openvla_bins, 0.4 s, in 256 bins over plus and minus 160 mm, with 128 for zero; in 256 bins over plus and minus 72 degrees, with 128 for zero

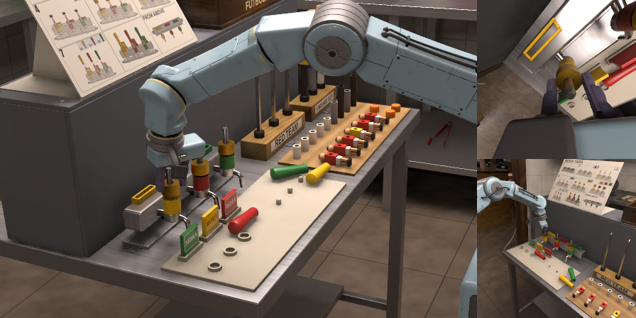R -143 48 1485, -9 85 53, 83 -22 51, 36. Base. Camera 741, -4 -92 -39

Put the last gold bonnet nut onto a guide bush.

128 128 128 128 128 128 181 128 128 128
